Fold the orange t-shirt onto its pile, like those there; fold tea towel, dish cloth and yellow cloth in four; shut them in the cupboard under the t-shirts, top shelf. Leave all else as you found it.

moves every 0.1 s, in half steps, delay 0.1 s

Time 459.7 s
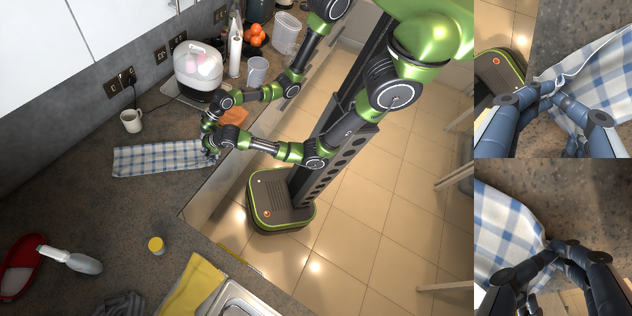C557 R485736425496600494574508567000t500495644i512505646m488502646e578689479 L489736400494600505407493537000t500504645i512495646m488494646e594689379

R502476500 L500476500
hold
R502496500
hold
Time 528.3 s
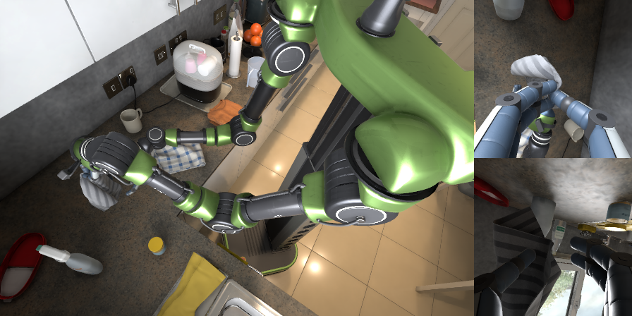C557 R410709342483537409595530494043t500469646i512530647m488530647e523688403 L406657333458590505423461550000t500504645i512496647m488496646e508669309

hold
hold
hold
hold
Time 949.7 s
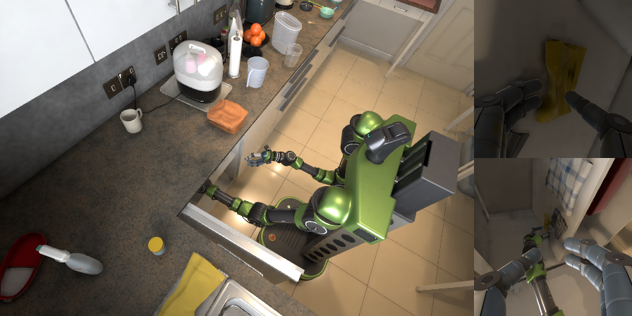C557 R543798436410543497543590502028t500477645i512522646m488522647e682804411 L434834408443580519424440525027t500523645i512479646m488479646e555792351

L536484488
L536476488
L536470488
L534466488
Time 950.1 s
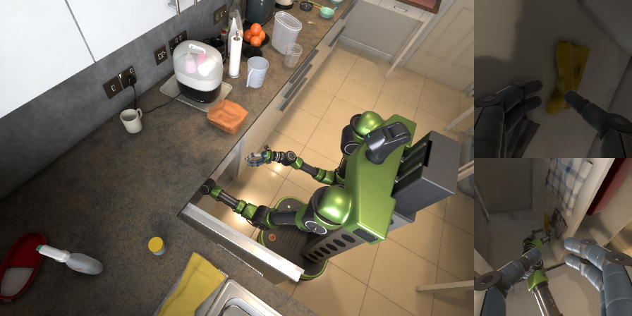C557 R543798436410543497543590502028t500477645i512522646m488522647e682804411 L440831406443580519424440525027t500523645i512479646m488479646e561796348

L531466489
L527466491
L523470492
L517474496
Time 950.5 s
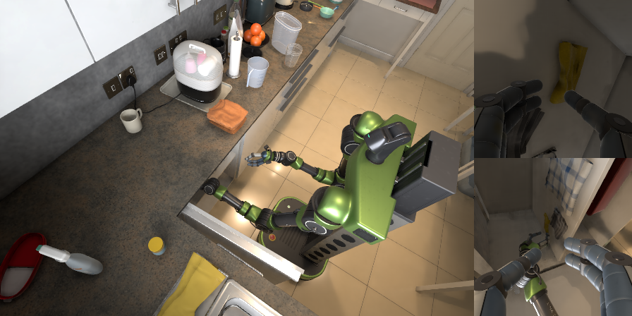C557 R543798436410543497543590502028t500477645i512522646m488522647e682804411 L446826404443580519424440525027t500523645i512479646m488479646e566799346

L510482497
hold
L502496498
hold
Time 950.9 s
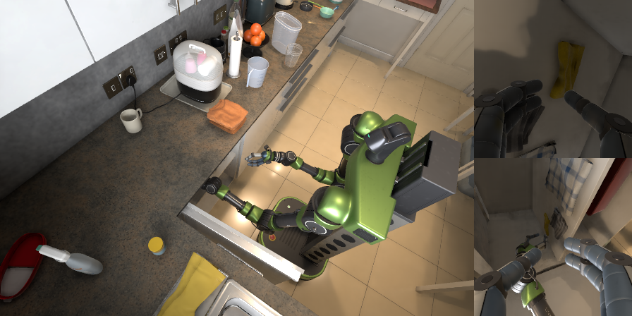C557 R543798436410543497543590502028t500477645i512522646m488522647e682804411 L448822404443580519424440525027t500523645i512479646m488479646e567799345

hold
hold
hold
hold
L500500500
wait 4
B493500500
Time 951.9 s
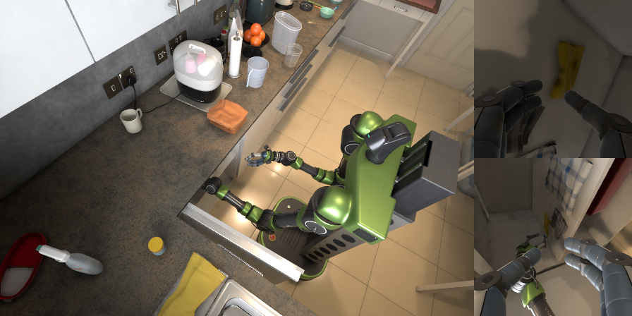C557 R543798436410543497543590502028t500477645i512522646m488522647e682804411 L448822404443580519424440525027t500523645i512479646m488479646e567799345

B482500500
R504496496500500502500 B469500501
B457500501
B447500501
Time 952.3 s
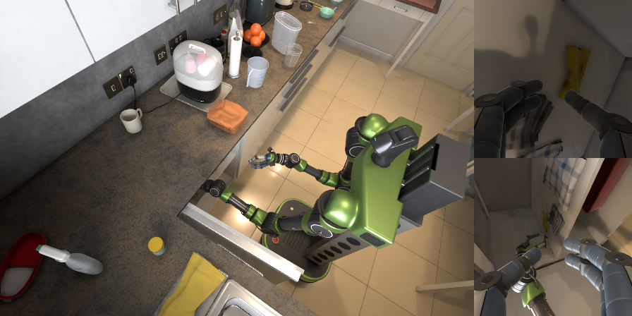C557 R550798431410542496542591502028t500477645i512522646m488522647e688804408 L455823398443580519424440525027t500523645i512479646m488479646e573799341

B441500501
B437500501
B436500501
B437500501
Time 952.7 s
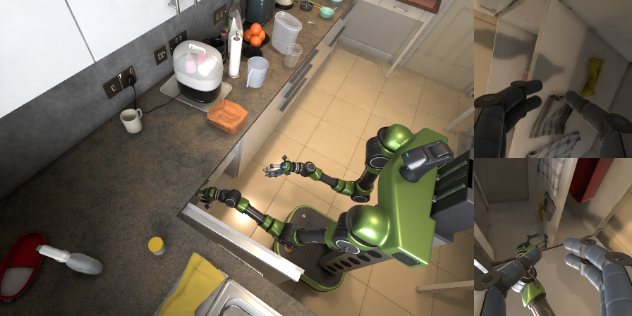C557 R572798417409542496542591502028t500477645i512522646m488522647e708804395 L477822384443580519424440525027t500523645i512479646m488479646e594799328

B442500501
B449499501
B458499501
B469500501
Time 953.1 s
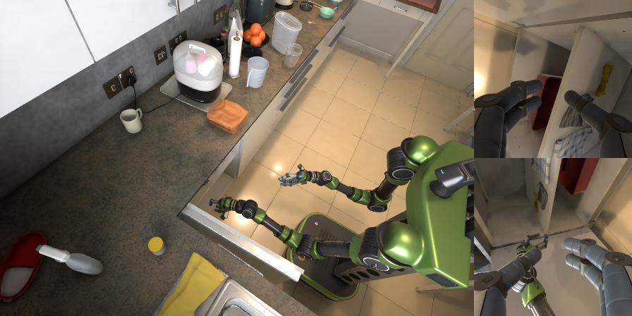C557 R592797404409542496542591502028t500477645i512522646m488522647e729804382 L497822371442580519424439525027t500523645i512479646m488479646e615799315

B482500500
hold
hold
hold
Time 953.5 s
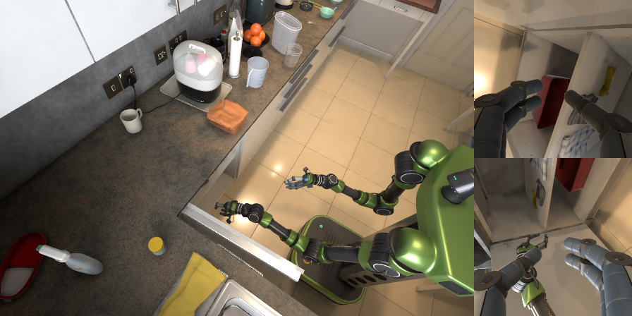C557 R598797401409542496542591502028t500477645i512522646m488522647e737804377 L503822367442580519424439525027t500523645i512479646m488479646e622799310

hold
hold
hold
hold
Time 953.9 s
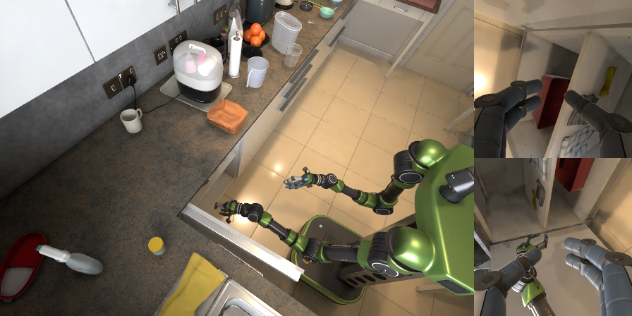C557 R597798401409542496542591502028t500477645i512522646m488522647e737804377 L503822368442580519424440525027t500523645i512479646m488479646e622799310

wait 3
R502496500 L502494500
R502488500e500490500 L502488500e500490500
R502478500e500478500 L502478500e500478500
R500468498e500466500 L500468498e500466500
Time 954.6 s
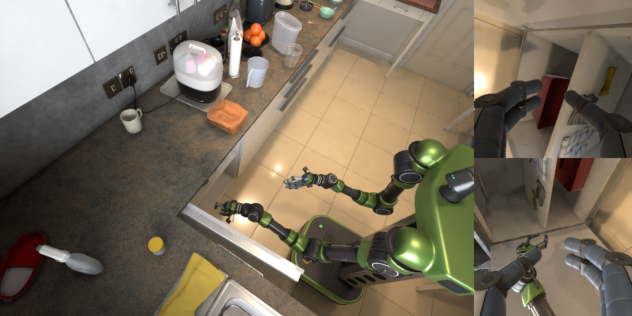C557 R597797401409542496542591502028t500477645i512522646m488522647e737804377 L503822368443580519424440525027t500523645i512479646m488479646e622799310

R500460498e500458500 L500458498e500458500
R500450498e498454500 L500448498e498452500
R502440500e498450500 L502440500e498450502
R502436500e498450500 L502438500e498448502
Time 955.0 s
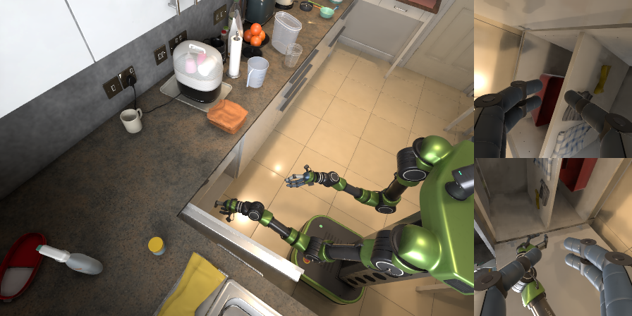C557 R597790401409542496542591502028t500477645i512522646m488522647e737797377 L503815368443580519424440525027t500523645i512479646m488479646e622792310

R502440500e498450500 L502440500e498448502
R502446500e498450500 L500444500e498448502
R502448498e498450500 L500446498e498450500
R500450498e500450500 L500450498e500450500
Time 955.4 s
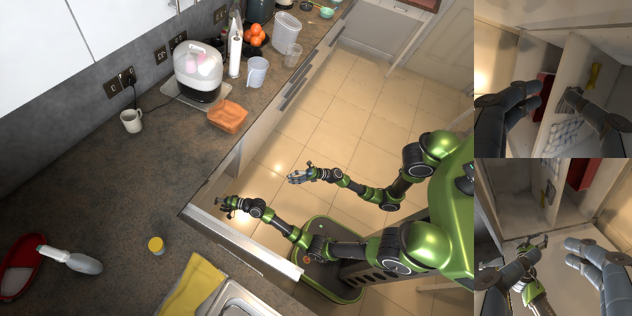C557 R597780401409542496542591502028t500477645i512522646m488522647e736788377 L503804368443580519424440525027t500523645i512479646m488479646e622783310

R500450498e498450500 L502450498e500450500
R502448500e498450500 L502448500e500450500
R502448500e498450500 L502448500e500450500
R502448500e498450500 L502446500e498450502
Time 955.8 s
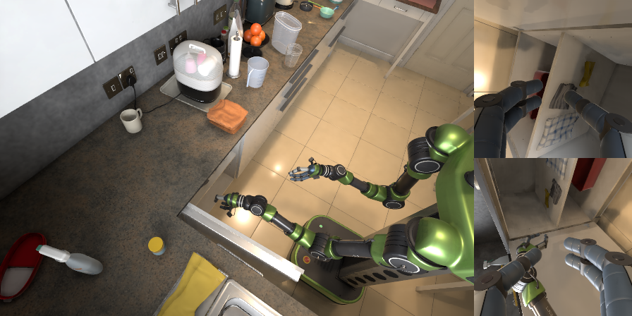C557 R597771401409542496542591502028t500477645i512522646m488522647e736779377 L503796368443580519424440525027t500523645i512479646m488479646e622774310

R502450498e498450500 L502448500e500450500
R502450498e498450500 L502450498e500450500
R502448498e498450500 L500448498e498450500
R500448500e498450500 L500448498e498450500
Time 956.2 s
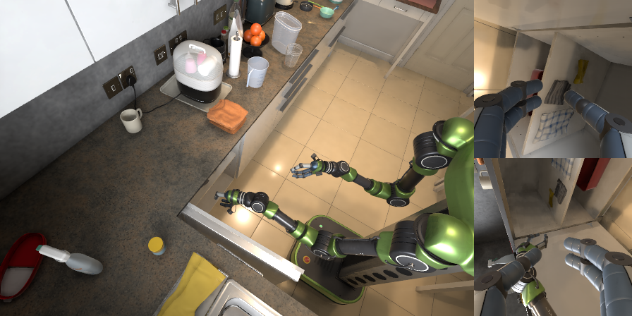C557 R597762401409542496542591502028t500477645i512522646m488522647e736770377 L503786368443580519424440525027t500523645i512479646m488479646e622765310

R500450500e498450500 L500450500e498448502
R502450500e498450500 L502450500e500448500
R502450500e500450500 L502448500e500450500
R502448498e498450500 L502446500e500450500
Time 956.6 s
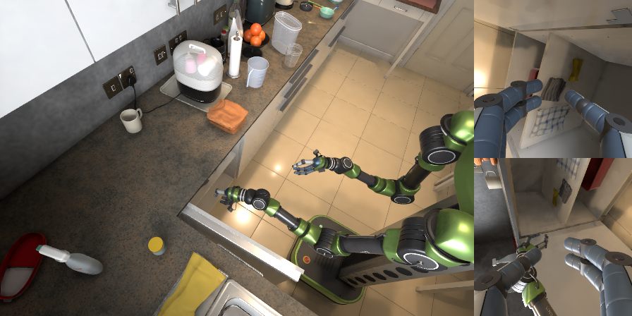C557 R597753401409542496542591502028t500477645i512522646m488522647e736761377 L503778368443580519424440525027t500523645i512479646m488479646e622756310

R502448498e498450500 L502448498e500450500
R502450498e498450500 L502450498e500450500
R502450500e498450500 L502448498e500450500
R502450500e498450500 L502448500e498450502
